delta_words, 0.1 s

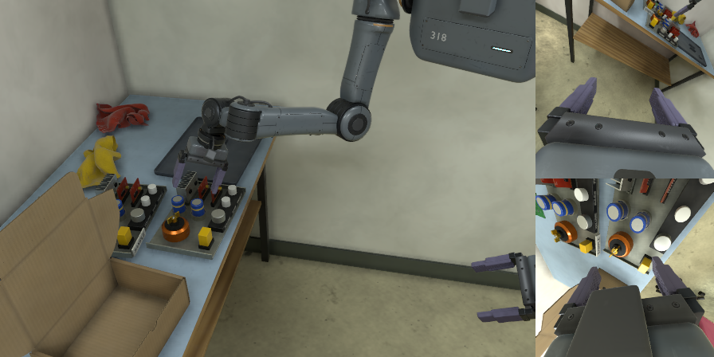R -215 762 1004, -38 91 -15, 89 40 22, 94. L 395 768 638, -81 52 28, 15 -29 95, 94. Base. Camera 921, -2 60 80, 100 4 0

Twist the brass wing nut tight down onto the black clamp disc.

R right 1 down 1 near 1 tipaway 0 L right 0 B500500500
